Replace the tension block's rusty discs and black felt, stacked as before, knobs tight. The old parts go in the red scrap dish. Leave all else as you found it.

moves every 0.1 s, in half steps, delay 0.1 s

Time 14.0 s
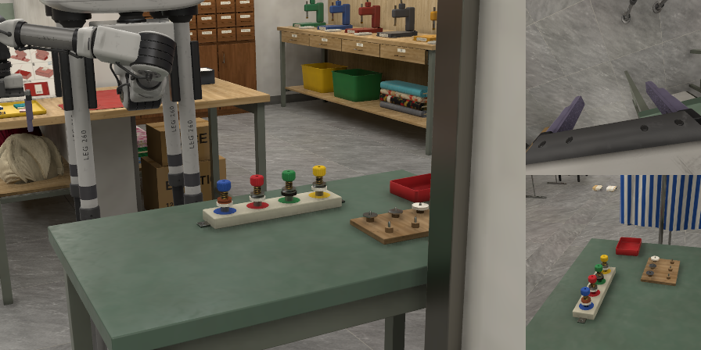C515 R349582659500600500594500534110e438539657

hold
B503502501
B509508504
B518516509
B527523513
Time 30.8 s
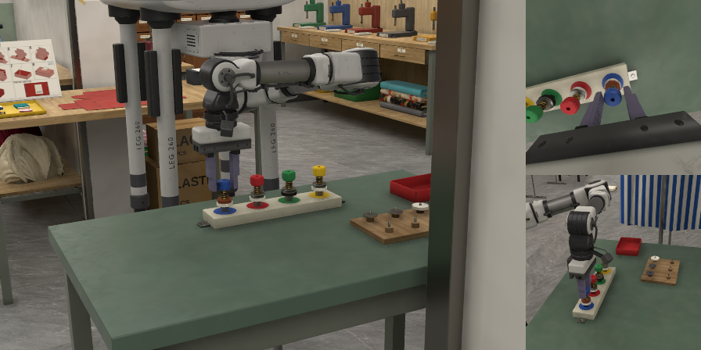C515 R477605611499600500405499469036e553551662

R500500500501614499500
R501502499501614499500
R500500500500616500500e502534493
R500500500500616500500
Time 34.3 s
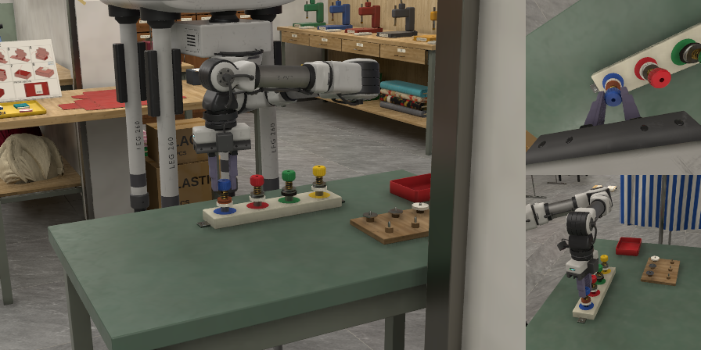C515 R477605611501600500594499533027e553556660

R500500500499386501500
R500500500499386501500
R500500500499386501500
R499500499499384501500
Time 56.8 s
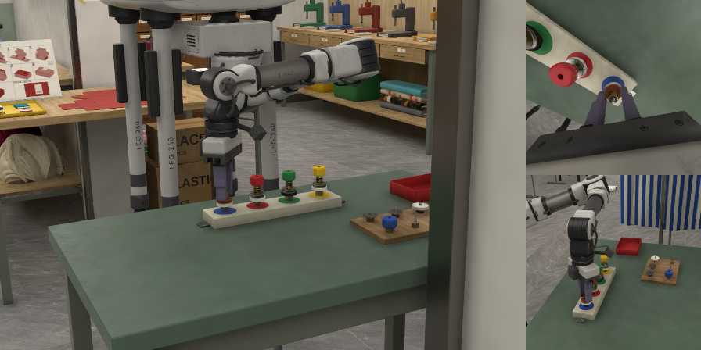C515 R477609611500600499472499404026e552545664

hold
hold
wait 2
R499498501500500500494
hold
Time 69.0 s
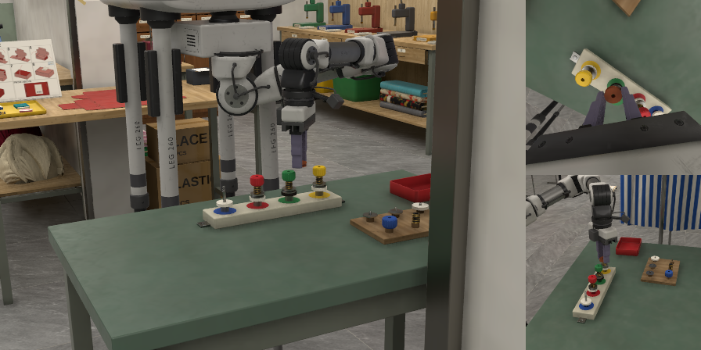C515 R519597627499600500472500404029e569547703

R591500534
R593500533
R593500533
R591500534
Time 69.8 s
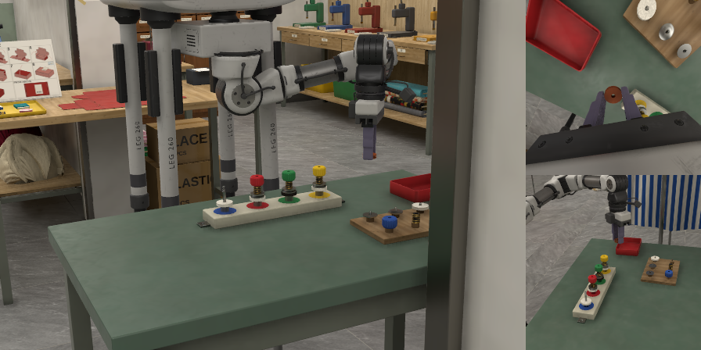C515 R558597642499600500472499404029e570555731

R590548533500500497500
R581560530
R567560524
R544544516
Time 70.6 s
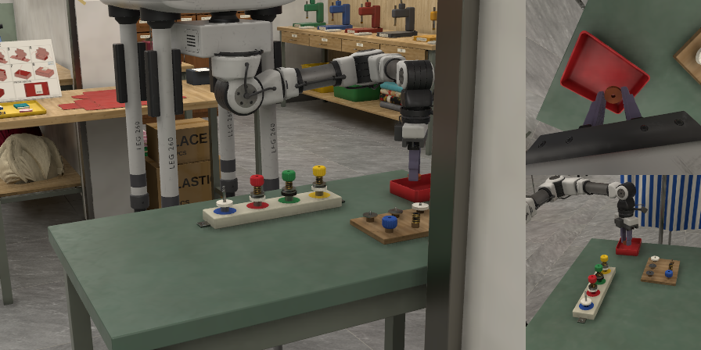C515 R583613651500600500472500404029e569560741

hold
hold
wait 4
R499506499
R497516497
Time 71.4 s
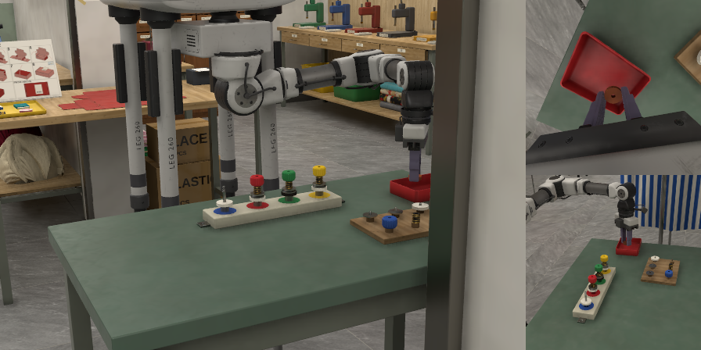C515 R583613651500600500472500404029e569560741

R497530497
R499538499
R500530500
R500518500
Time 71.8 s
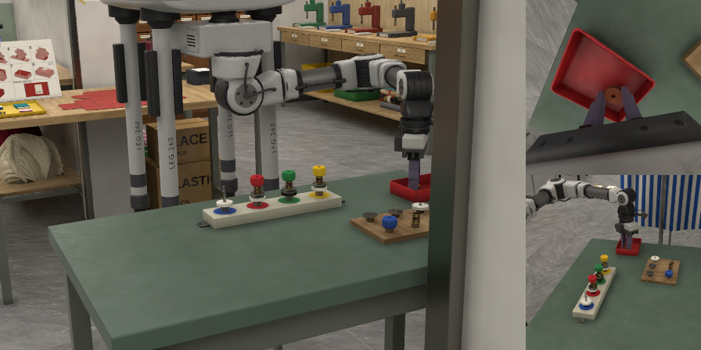C515 R583619651500600500472500404029e569562741

R500508500
R500504500500500500510
hold
hold
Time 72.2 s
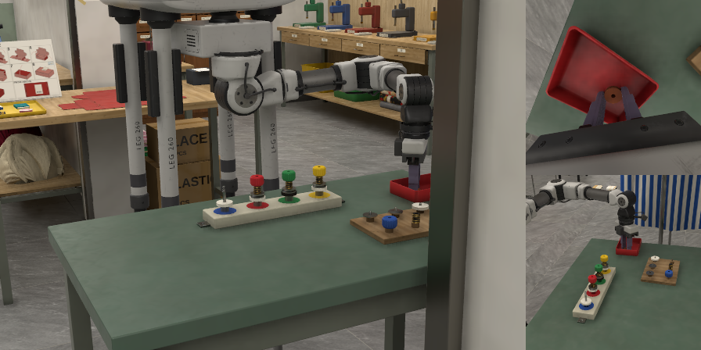C515 R583621651500600500472500404029e569564741

hold
hold
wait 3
R499492501
R499480501
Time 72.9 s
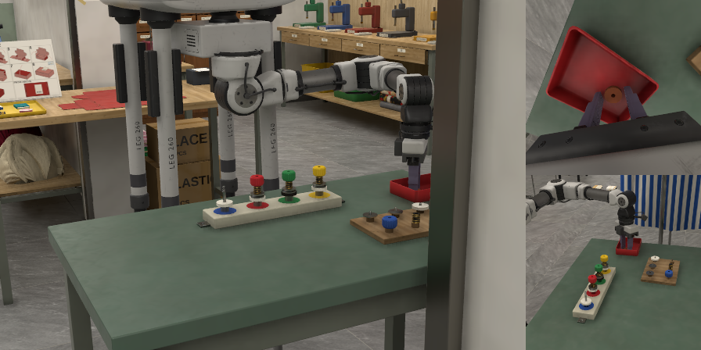C515 R583621651500600500472500404039e569564741

R499460499
R497450494
R492460480
R485478459
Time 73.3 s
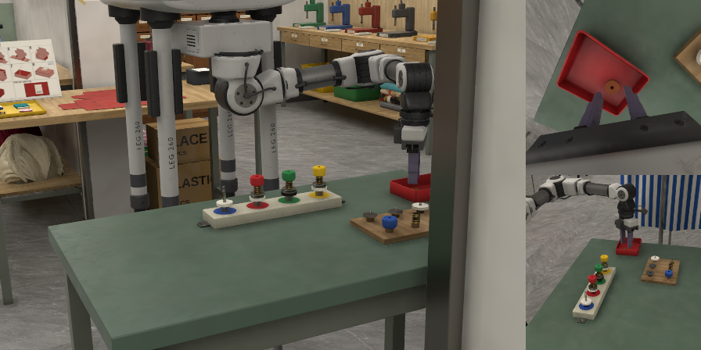C515 R582613650500600500472500404039e569560740

R475492433
R465498414
R461500404
R460502400
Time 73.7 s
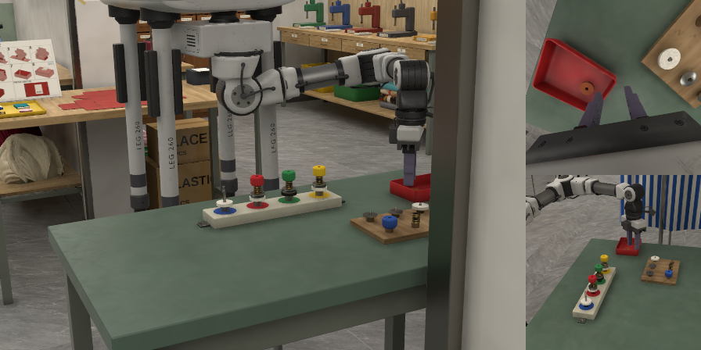C515 R577611635500600500472500404039e571558728

R460500400
R460500403
R464500410
R469500424e489506425
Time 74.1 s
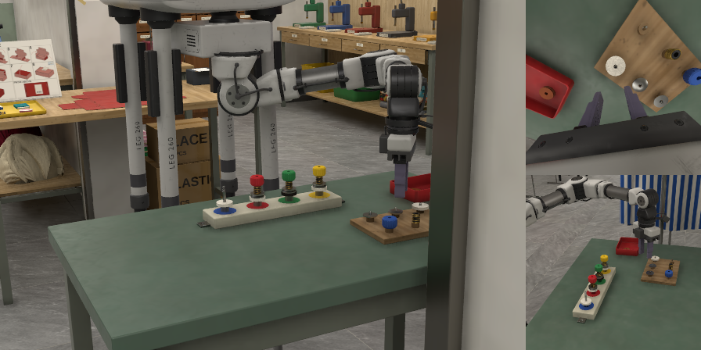C515 R568611614500600500472500404039e571557707

R480500450
R491500476
R497500491
R499500496
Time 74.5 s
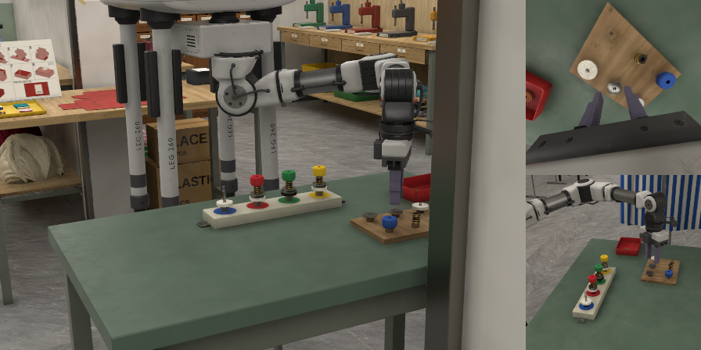C515 R565611605500600500472500404039e570557696

R499500496
R499500499
hold
hold
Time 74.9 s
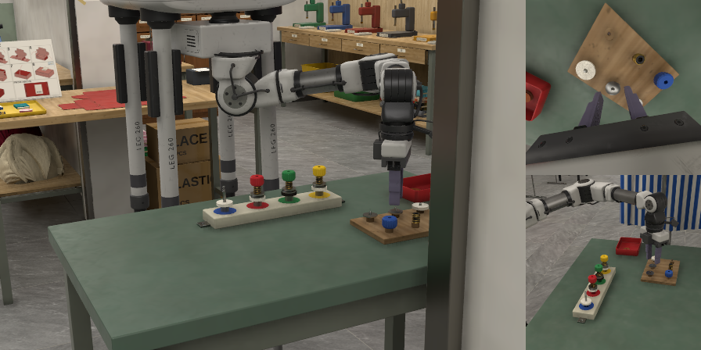C515 R564611605500600500472500404039e569557695

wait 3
R500512500
R500524500
R500530500
R501528501
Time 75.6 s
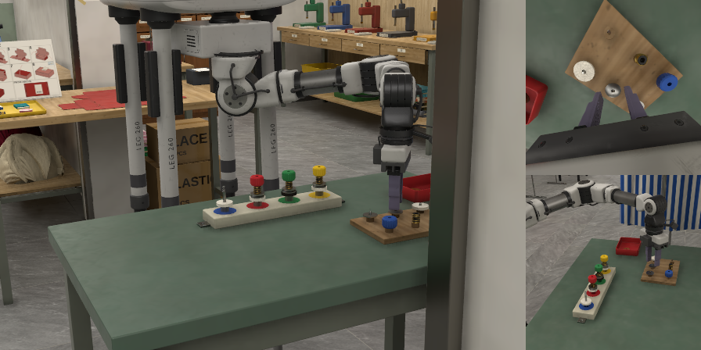C515 R564614605500600500472500404039e570559695

R501518501
hold
hold
R500500500500500500482
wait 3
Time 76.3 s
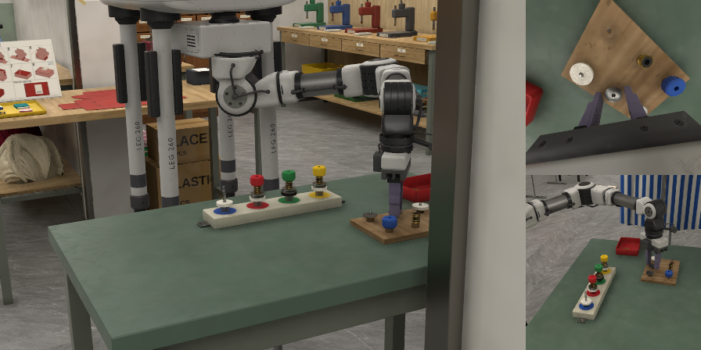C515 R564617605500600500472500404039e570560695

hold
hold
hold
R500498500500500500491
hold
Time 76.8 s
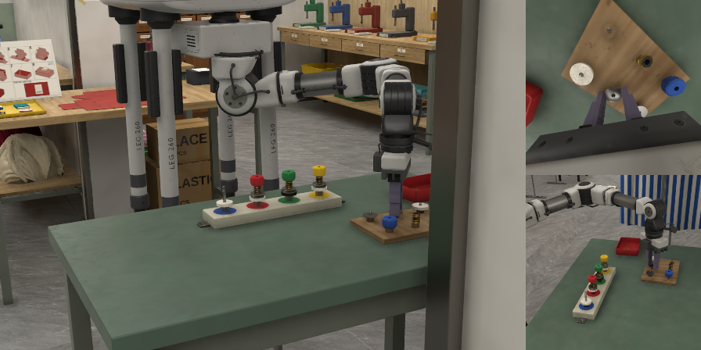C515 R564617605500600500472500404029e570560695

hold
hold
R500492500
R499480499
R494458500
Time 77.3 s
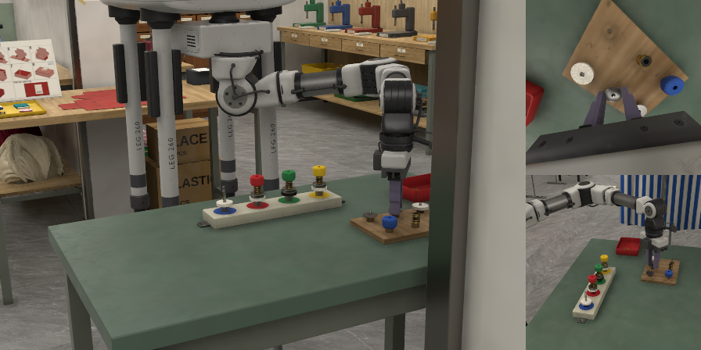C515 R564616605500600500472500404029e570560695

R484440501
R459428503
R433430506500502500500
R412446507
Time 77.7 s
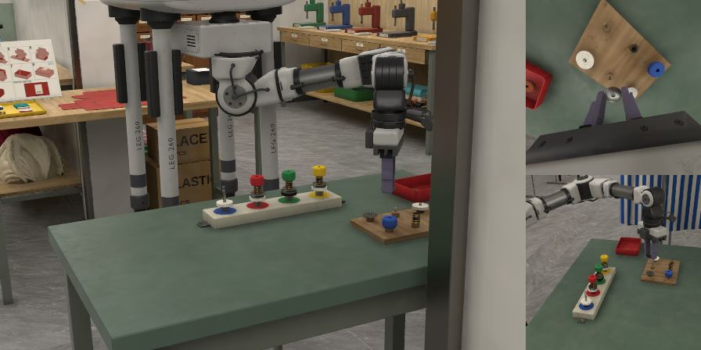C515 R558603605500600500472500404029e569554695

R401468506
R395486509
R395496509e493496479
R395500509500502503500
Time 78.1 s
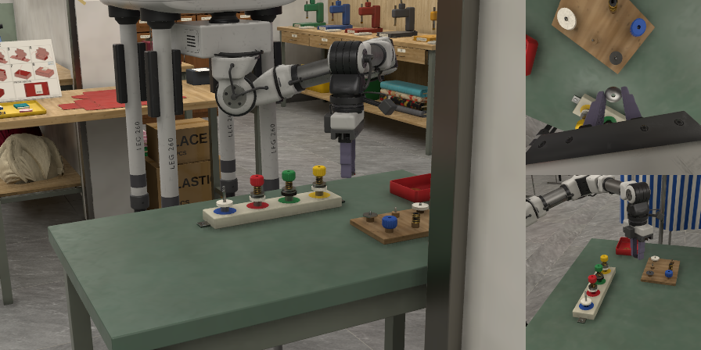C515 R538597607501600500471500404029e567548693

R394502508
R394500508
R394500508
R395500509
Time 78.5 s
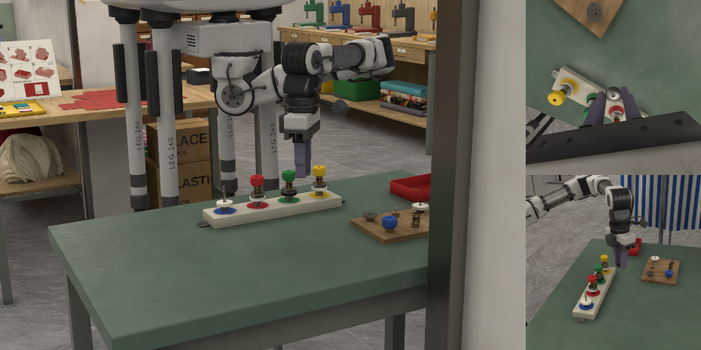C515 R515597608500600500470500405029e564546686

R397500508500502500500
R397500508
R397502508
R405506508e464494445
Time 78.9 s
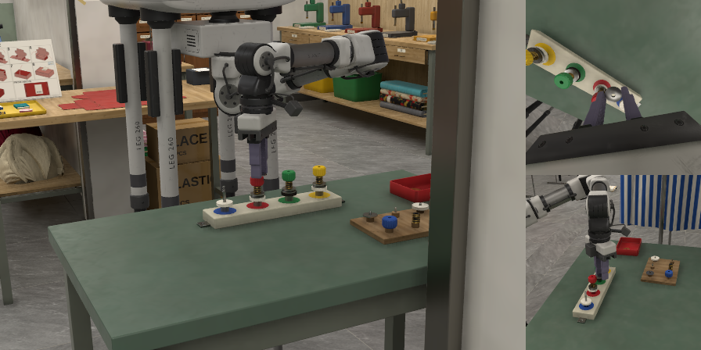C515 R493597610500600500470500405029e558543675

R418512507e469502450
R446516505
R472518502
R490514501
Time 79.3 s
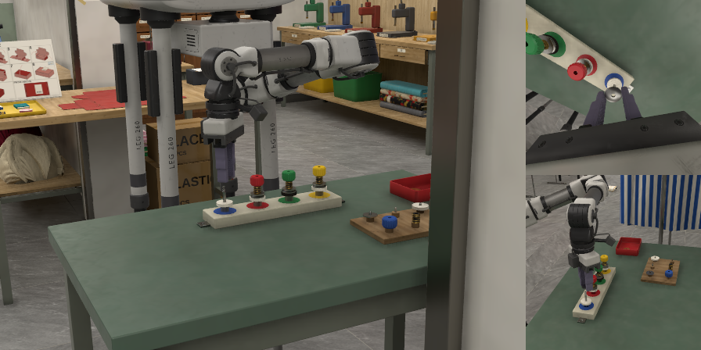C515 R478600611500600500470500405029e552542665

R497508500
hold
R500500500
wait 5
R500504500
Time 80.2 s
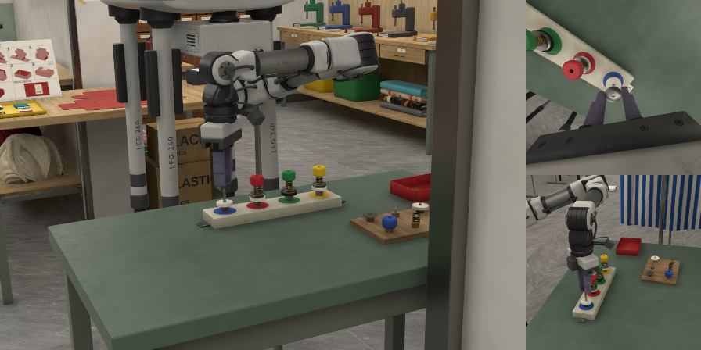C515 R477601611500600500469500405029e551543664

R499510501
R499514501
R500516500
R500520500
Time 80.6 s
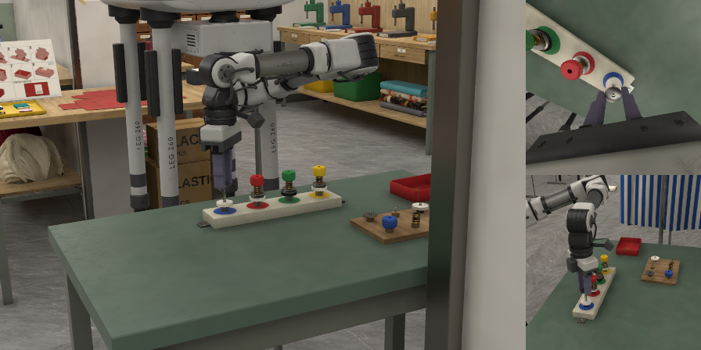C515 R477603612500600500469500405029e551543664

R500526500
R500530500
R500530500
R500522500
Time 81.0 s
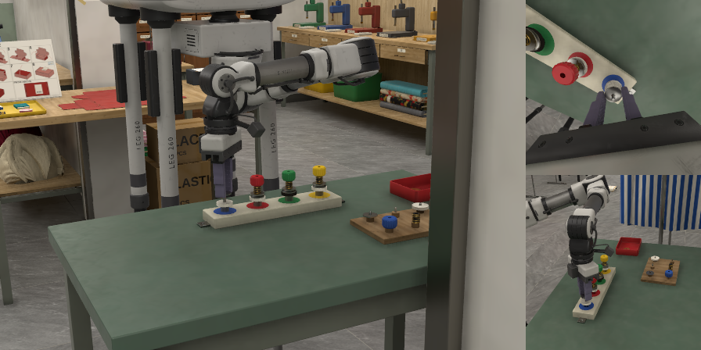C515 R477608612500600500469500405029e552545663

R500510500500502500510
hold
R500500500500500500500
hold
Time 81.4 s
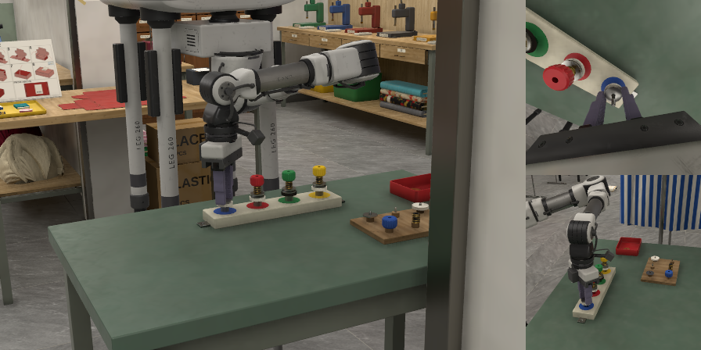C515 R477611612500600500469500405029e552547663

hold
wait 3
R500492500
R500478500
R501456501
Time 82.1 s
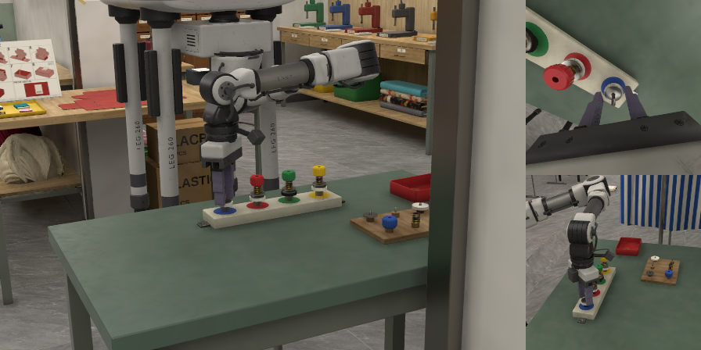C515 R477611612500600500469500405039e552546663

R506440500
R524442496
R547456491
R574478487
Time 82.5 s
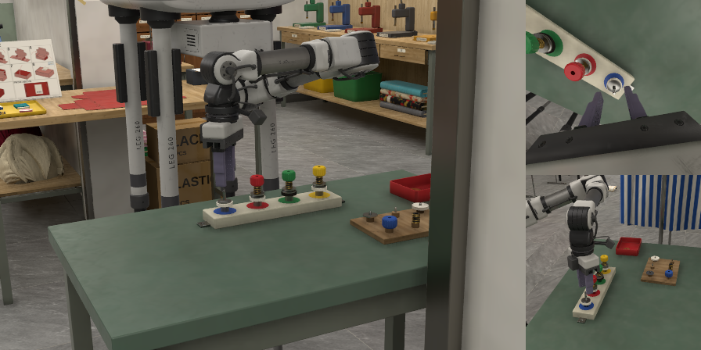C515 R479600611500600500469500405039e552541666

R594494482e536518546
R605500480
R606500481
R608500482
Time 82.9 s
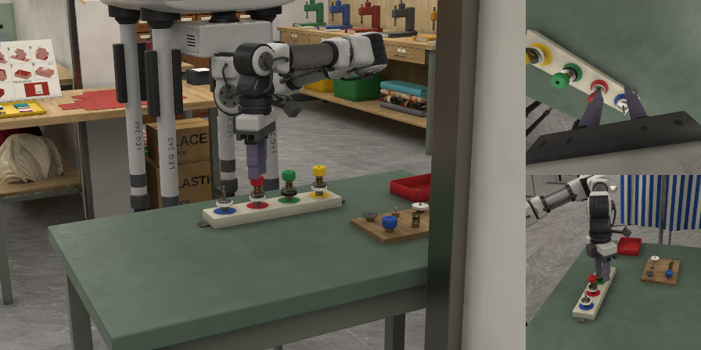C515 R498597608500600500469500405039e559544675

R606500481
R608500480
R606502481
R606514481
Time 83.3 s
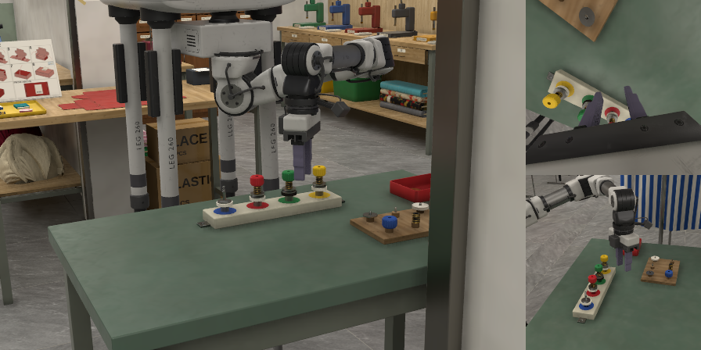C515 R520597604499600500469500405039e563546684

R606528481
R598548484
R585560485
R555550488
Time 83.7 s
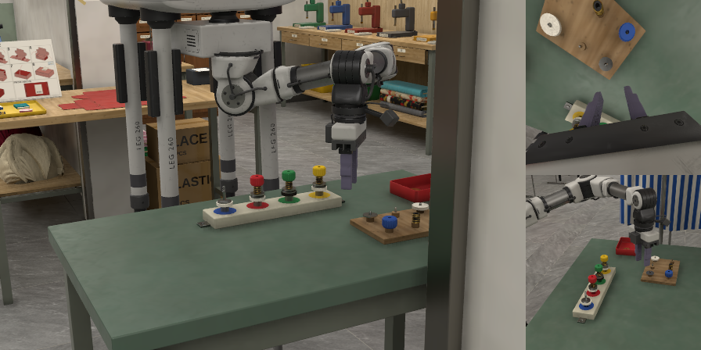C515 R542603600499600500469500405039e566551688

R527530493
R510514499
R506506500
Re501508499
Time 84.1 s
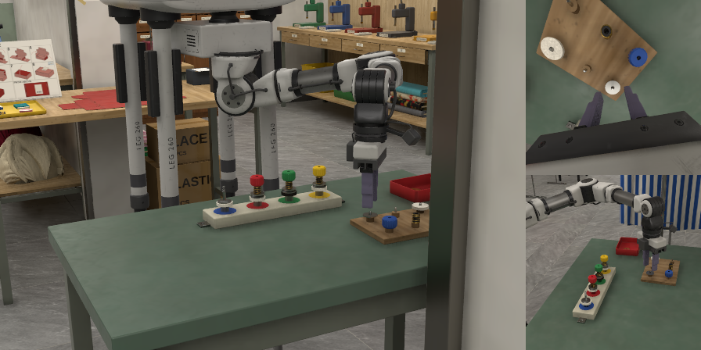C515 R550610599500600500469500405039e567555688

hold
hold
hold
hold
hold
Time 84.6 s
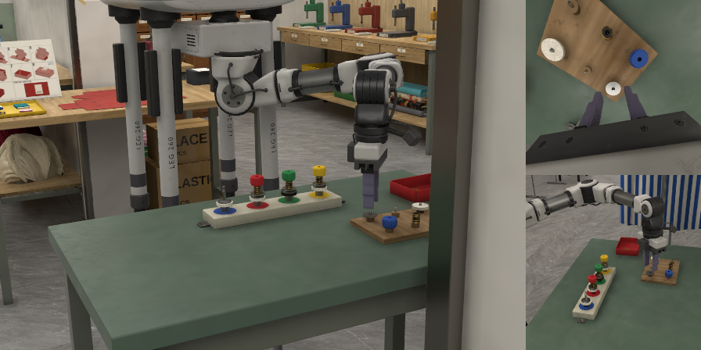C515 R551611599500600500469500405039e567556688

hold
R500504500
R500512500
R500524500
R500532500
R500526500
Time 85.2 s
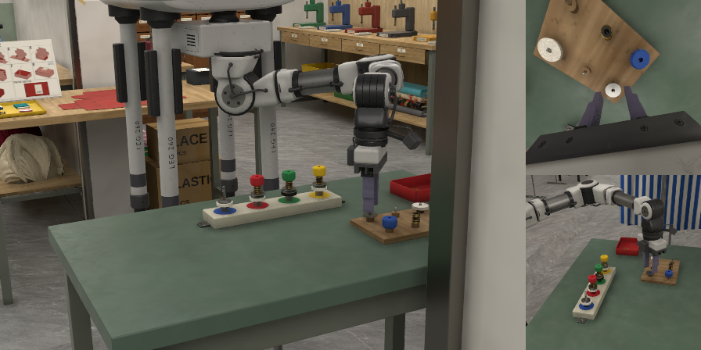C515 R551613599500600500469500405039e568558688

R500516500
R499508501
hold
R500500500
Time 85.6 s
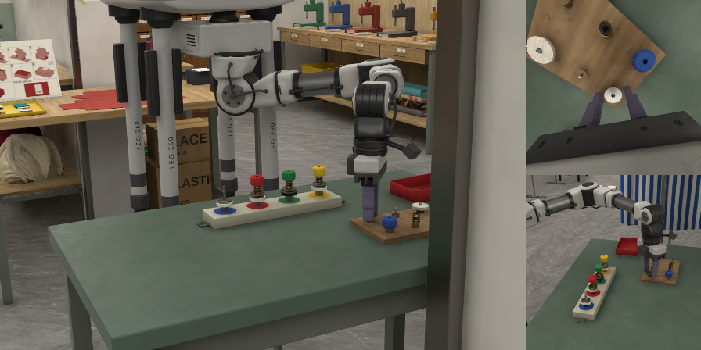C515 R551617599500600500469500405039e568559688

R500500500500500500482
hold
R500500500
hold
hold
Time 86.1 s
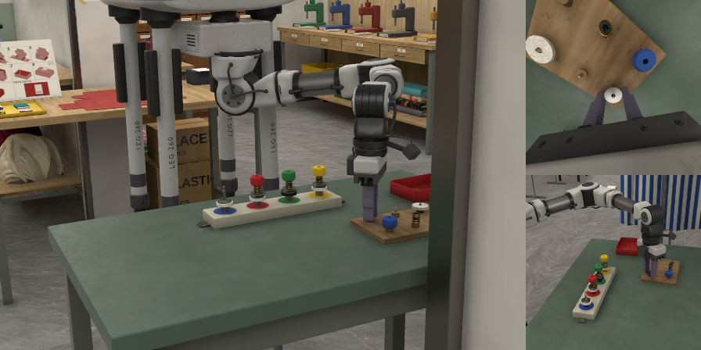C515 R551617599500600500469500405029e568560688

hold
hold
R500500500500500500491
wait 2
R500490500
R499478499
R494458500
R486442503
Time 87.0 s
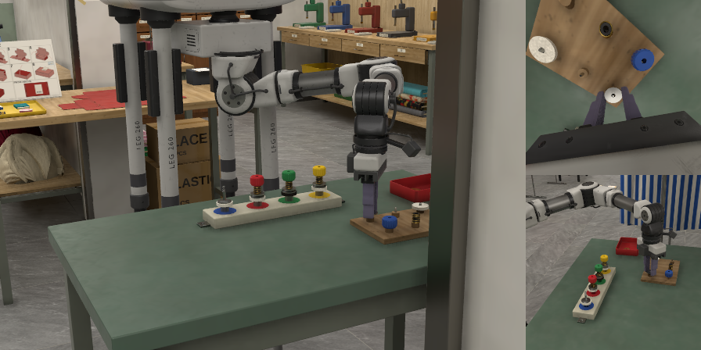C515 R551615599500600500469500405029e568558688

R463430508
R438430510
R416446514
R403466518
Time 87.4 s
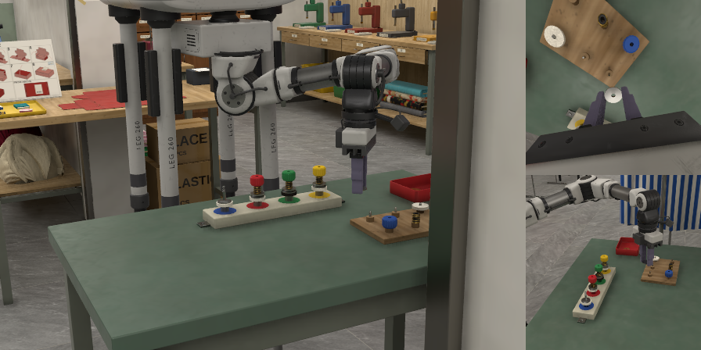C515 R543602600500600500469500405029e566551688

R396484519
R396494516
R398500518
R398500518e484496466
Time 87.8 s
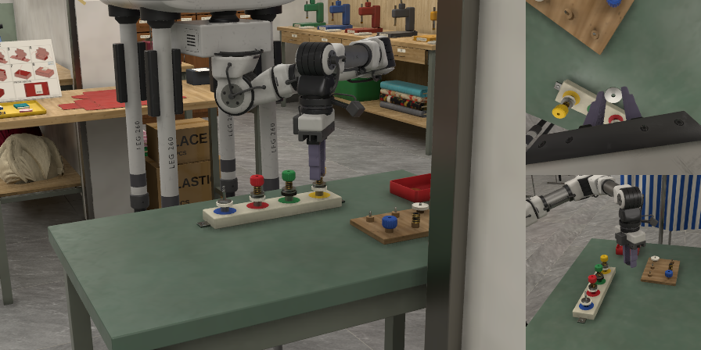C515 R522597604500600500469500405029e564546684

R398500518
R398502518
R398500518
R399500519
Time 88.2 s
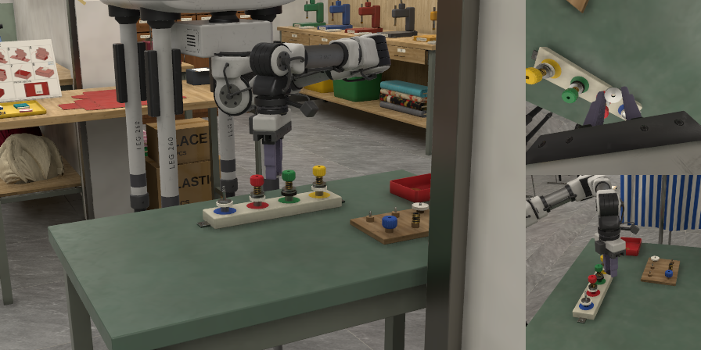C515 R500597607500600500469500405029e559544676

R408506516
R422514514
R449518507
R476518504
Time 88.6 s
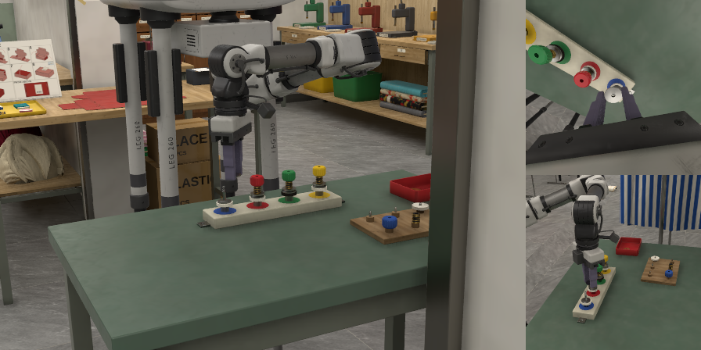C515 R481598611500600500469500405029e552541666

R490512501
R496506501
hold
R500502500
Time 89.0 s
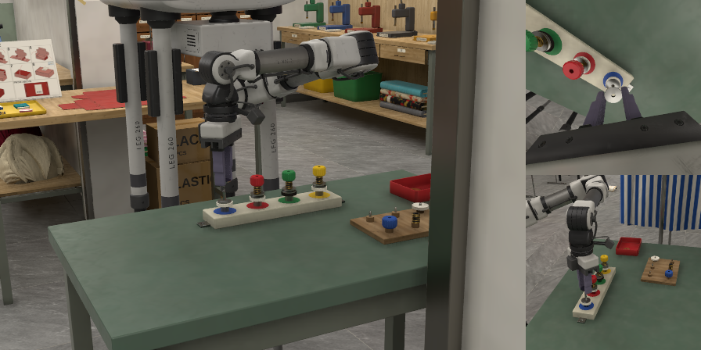C515 R477601611500600500469500405029e551542664

hold
R500500500
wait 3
R500504500
R500510500
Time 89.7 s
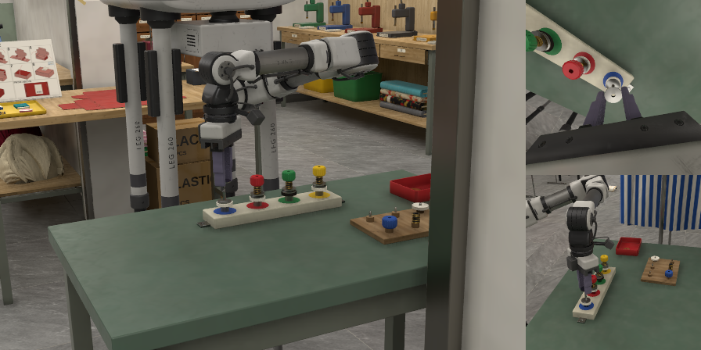C515 R477601611500600500469500405029e551542664

R499514501
R500516500
R500520500
R500526500
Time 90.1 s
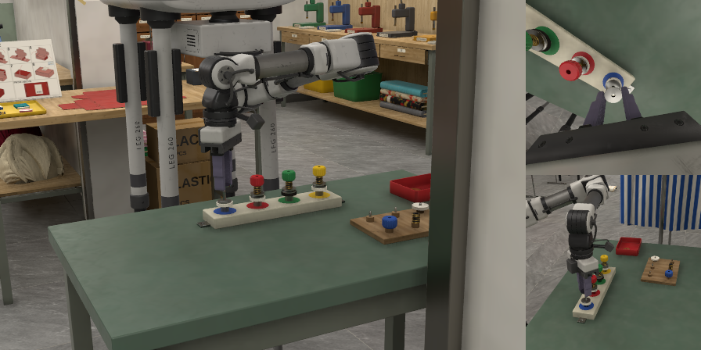C515 R477604612500600500469500405029e551543664

R500528500
R500528500
R500518500
R500508500500500500510
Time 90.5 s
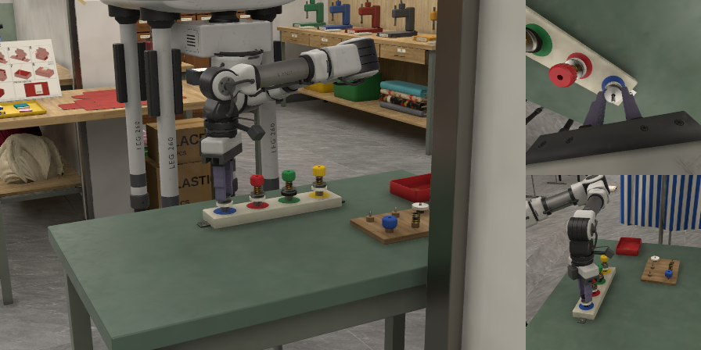C515 R477610611500600500469500405029e552545663

hold
R500502500
hold
hold
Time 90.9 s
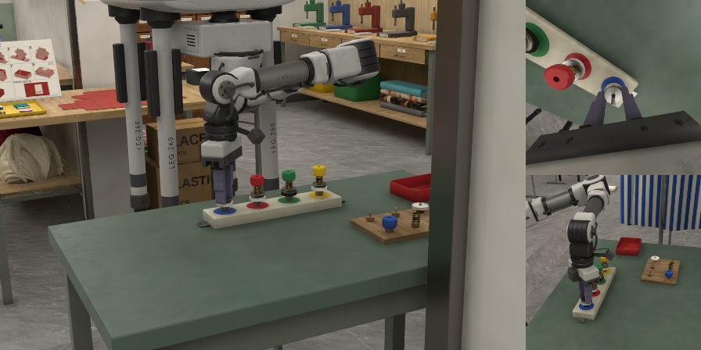C515 R477611612500600500469500405033e552546663

hold
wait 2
R500490500
R500478500e503500503
R501456501e501488507
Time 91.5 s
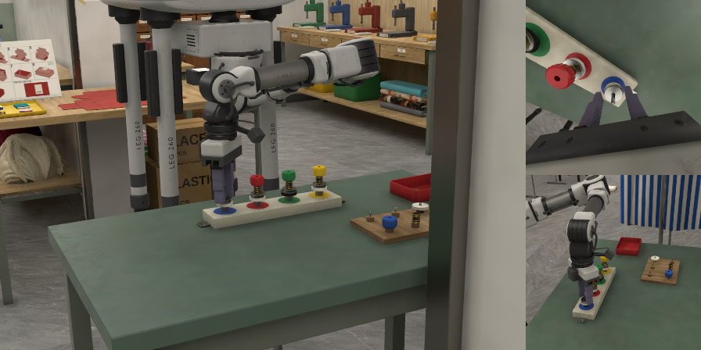C515 R477609611500600500469500405039e552546663

R506440500500500500488
R523444495
R544460488
R571480482
